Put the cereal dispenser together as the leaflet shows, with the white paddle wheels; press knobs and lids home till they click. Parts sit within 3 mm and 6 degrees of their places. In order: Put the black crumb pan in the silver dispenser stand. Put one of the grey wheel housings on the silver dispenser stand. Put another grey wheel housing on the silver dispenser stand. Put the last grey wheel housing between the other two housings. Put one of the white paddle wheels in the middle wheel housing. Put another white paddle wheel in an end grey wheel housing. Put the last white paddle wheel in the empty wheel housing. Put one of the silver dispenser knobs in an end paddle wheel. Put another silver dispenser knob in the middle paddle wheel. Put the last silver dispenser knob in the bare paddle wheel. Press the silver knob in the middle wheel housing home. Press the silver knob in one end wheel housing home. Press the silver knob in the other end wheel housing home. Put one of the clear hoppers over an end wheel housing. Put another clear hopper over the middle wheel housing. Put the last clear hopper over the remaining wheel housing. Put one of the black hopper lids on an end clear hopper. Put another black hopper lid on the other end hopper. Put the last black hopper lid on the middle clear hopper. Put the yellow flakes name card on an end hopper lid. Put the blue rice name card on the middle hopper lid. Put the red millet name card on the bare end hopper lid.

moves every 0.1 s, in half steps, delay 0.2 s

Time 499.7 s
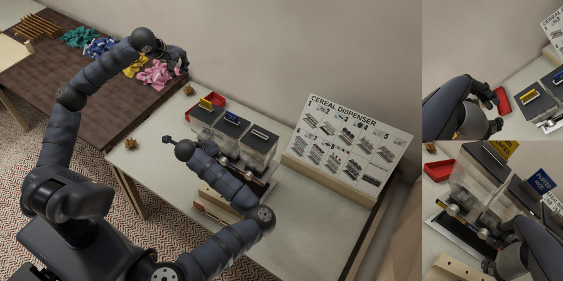C551 R480761429503600500556499583026t515526624i524567625m506567625r490540566l479540559e523728354 L463687476501600500439501421020t515471624i524436625m506435625r490459566l479461560e379679444

R473602466501498502500e495556476
R474602468e493554477
R474602468499498503500e485564474
R476602474
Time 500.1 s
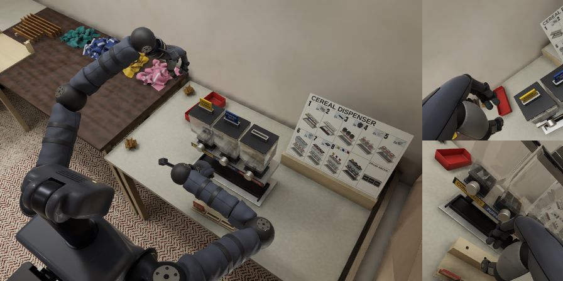C551 R474783422501600500555499583026t515526624i524567625m506567625r490540566l479540559e522740349 L463687476501600500439501421020t515471624i524436625m506435625r490459566l479461560e379679444

R482602480500498500500
R489586487
R495566494
R499538498
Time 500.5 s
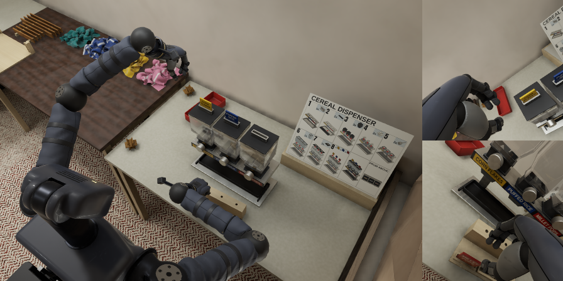C551 R470805417501600500554500584026t515526624i524567625m506567625r490540566l479540559e518752343 L463687476501600500439501421020t515471624i524436625m506435625r490459566l479461560e379679444

R500514500
hold
R500500500
Rt500502500
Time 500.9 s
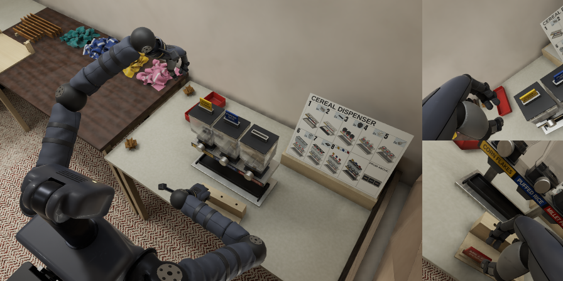C551 R470809417501600500554499584026t515526624i524567625m506567625r490540566l479540559e517754342 L463687476501600500439501421020t515471624i524436625m506435625r490459566l479461560e379679444

R501508502501500502500t500506500i500496500m500496500
R502520504
R502528504t500505500i500496500m500496500e497506499
R501532502t500504500i500496500m500496500e496506500
R501532502t500504500i500496500m500496500
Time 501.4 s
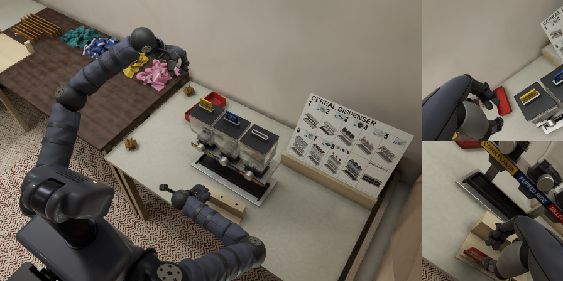C551 R470812418500600500554500584016t515532624i524563625m506564625r490540566l479540559e517755342 L463687477501600500439501421020t515471624i524436625m506435625r490459566l479461560e378679444

R499530498t500504500i500496500m500496500
R499522498t500505500i500496500m500496500
Rt500505500i500496500m500496500
R500502500t500505500i500496500m500496500
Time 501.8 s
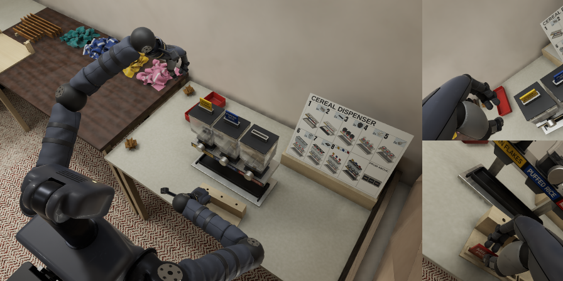C551 R470819418500600500554500584005t515538625i524558625m506558625r490540566l479540559e515757341 L463687476501600500439501421020t515471624i524436625m506435625r490459566l479461560e379679444

Rt500502500i500495500m500496500
Rt500505498i499499499m500499499
Rt501512496i499497498m500497498r500500498l500500498
Rt502519493i498494497m500495497r500500497
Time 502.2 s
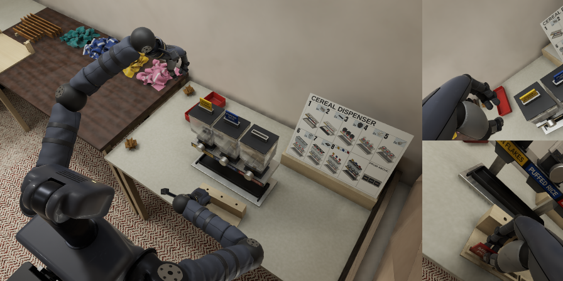C551 R470819418500600501554500584002t515538625i524555626m506556625r490540566l479540559e515757341 L463687476501600500439501421020t515471624i524436625m506435625r490459566l479461560e379679444

Ri498492497m500493496r500500497l500500497
Ri498491497m500492496r500500497
Rr500500497l501501498
Rr500500497l501501498
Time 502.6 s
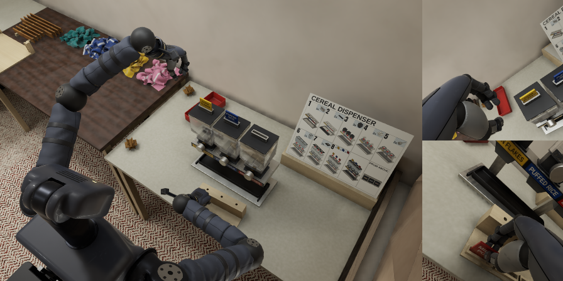C551 R470819418500600500554500584000t515541624i523556625m507556625r490540562l479540556e515757341 L463687477501600500439501421020t515471624i524436625m506435625r490459566l479461560e379679444

Rr500500497l501501498
hold
R500488500r500501497l500500498
R500468500
R504442500i499492497l500500498
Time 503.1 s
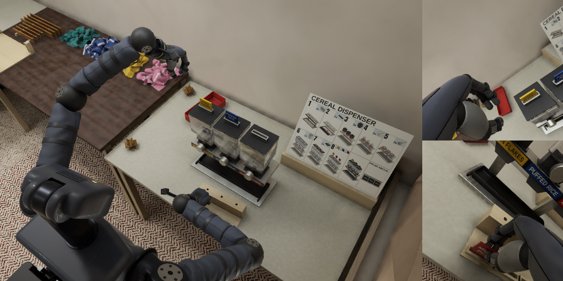C551 R470818418500600500554500584000t515541624i523556625m507556625r490541559l479541553e516757341 L463687477501600500439501421020t515471624i524436625m506435625r490459566l479461560e379679444

R510418502e523464511
R520404506500502500500r499501499l500501499e528454511
R531400509e529450506
R541402511e529448501
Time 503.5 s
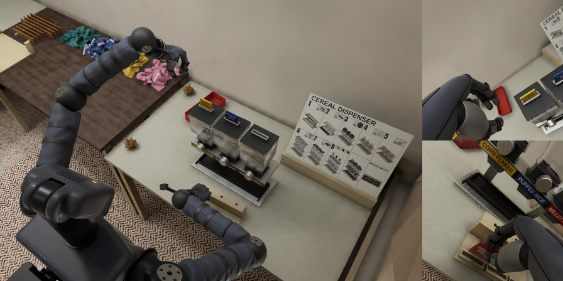C551 R473802418500600501555499584000t515541624i524556625m507556625r490541557l479541551e520750343 L463687477501600500439501421020t515471624i524436625m506435625r490459566l479461560e379679444

R545402511500502500500e529446501
R547404511
R548404512500502500500
R549406514
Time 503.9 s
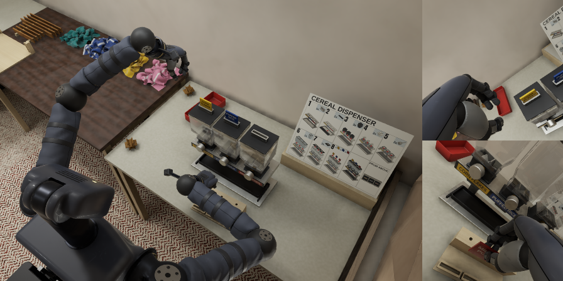C551 R482781421500600501556499583000t515541624i524556625m507556625r490542556l478542551e526739343 L463687477501600500439501421020t515471624i524436625m506435625r490459566l479461560e379679444

R551406513500502500500
R553408512e517444498
R553408514500502500500
R554408516
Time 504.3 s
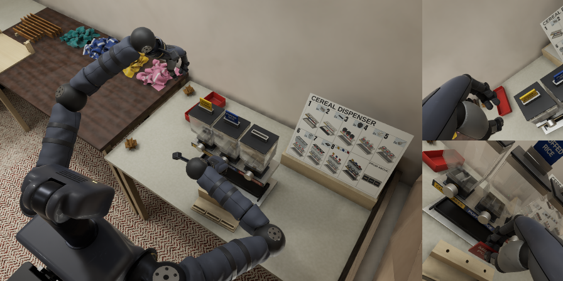C551 R493761424500600501557499582000t515541624i524556625m507556625r490542556l478542551e531728342 L463687477501600500439501421020t515471624i524436625m506435625r490459566l479461560e379679444

R553408517499502498500
R553408519
R556410520502502499500
R559412521502504499500
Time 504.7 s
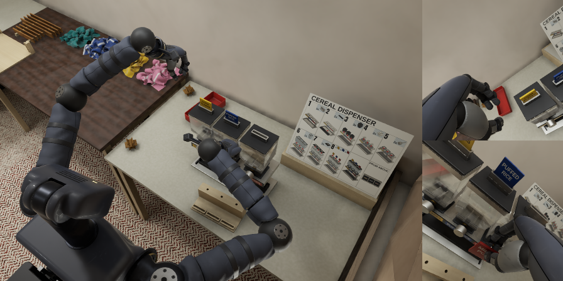C551 R503743427501600501558499582000t515541624i524556625m507556625r490542556l478542551e533718342 L463687476501600500439501421020t515471624i524436625m506435625r490459566l479461560e379679444

R560416524e498448510
R561420530502502499500e494448512
R566424535
R565436538504502498500
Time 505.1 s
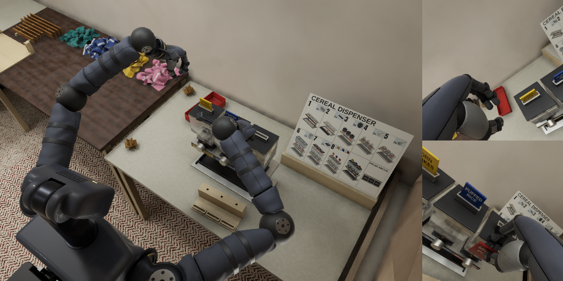C551 R518723433501600501559498581000t515541624i524556625m507556625r490542556l478542551e532707344 L463687476501600500439501421020t515471624i524436625m506435625r490459566l479461560e378679444

R562452537
R550480529
R535508521
R519530511501502497500
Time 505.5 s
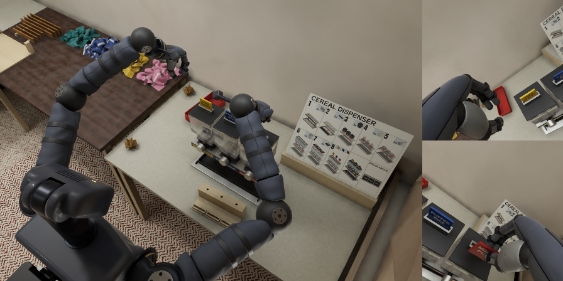C551 R530713440501600503560497580000t515541624i524556625m507556625r490542556l478542551e529701348 L463687477501600500439501421020t515471624i524436625m506435625r490459566l479461560e378679444

R506542504
R502534499
R500516500
hold
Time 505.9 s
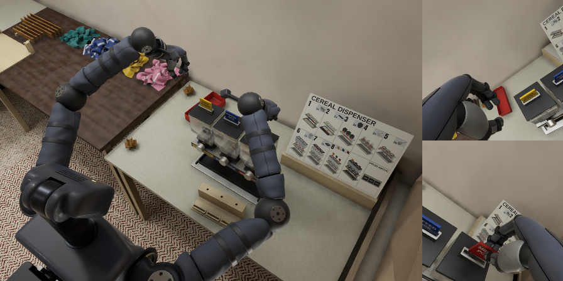C551 R533720442502600503560497580000t515541624i524556625m507556625r490542556l478542551e530705348 L463687477501600500439501421020t515471624i524436625m506435625r490459566l479461560e378679444

hold
hold
R500502500501500502500
R500504500
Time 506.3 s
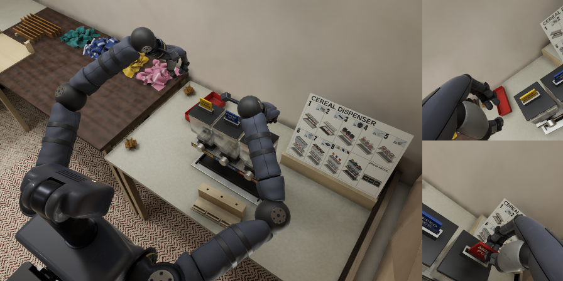C551 R533720442502600503560496580000t515541624i524556625m507556625r490542556l478542551e530705348 L463687477501600500439501421020t515471624i524436625m506435625r490459566l479461560e378679444

R500506500501502502500
R498506501t503516493r500501499
R498508501502502499500
R498508501
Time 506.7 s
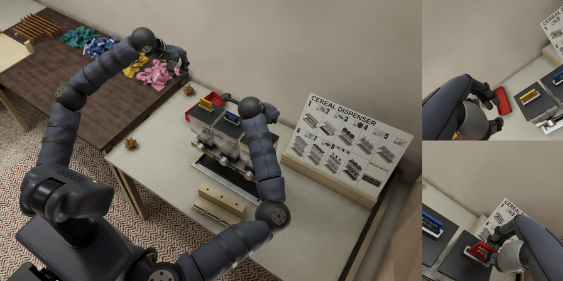C551 R533721442501600504561496579000t516541624i524556625m507556625r490542556l478542551e530706348 L463687476501600500439501421020t515471624i524436625m506435625r490459566l479461560e378679444

R500510500
R500510500
R500510500
R500508500
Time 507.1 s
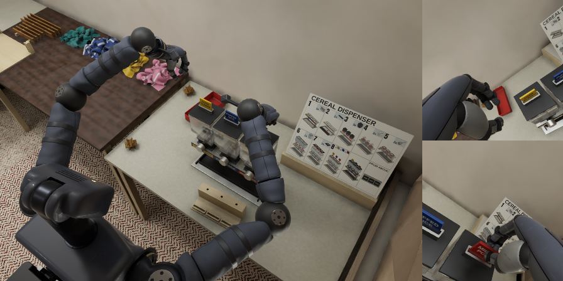C551 R533723442501600504562496579000t516541624i524556625m507556625r490543556l478542551e530708347 L463687476501600500439501421020t515471624i524436625m506435625r490459566l479461560e378679444

R500510500
R500510500
R499508498
hold
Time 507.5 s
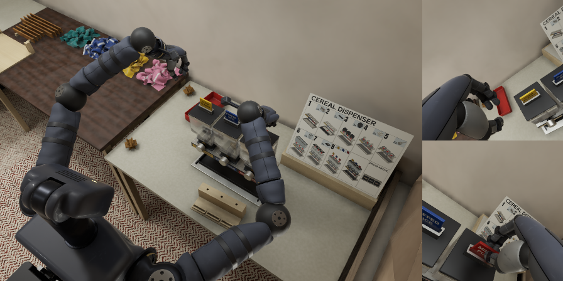C551 R533726443502600504562496579000t516541624i524556625m507556625r490543556l478542551e530709347 L463687477501600500439501421020t515471624i524436625m506435625r490459566l479461560e378679444

hold
hold
Rt502511496i499495498m499494498
R500502500t500503499i500498499m500498499
Rt500499500i500501500m500501500
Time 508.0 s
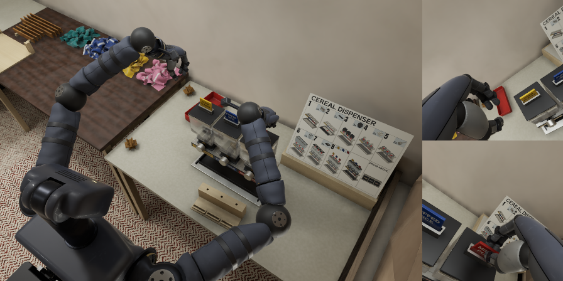C551 R533726442502600504562496579000t516541624i524556625m507556625r490543556l478542551e531709347 L463687476501600500439501421020t515471624i524436625m506435625r490459566l479461560e378679444

R498496501t500498500i500502500m500502500
R498482501t500497500i500504500m500504500
R500462500t500495500i500505500m500505500r500500501
R499442498t500491500i500506500m500506500r500497503l500500503e495460507
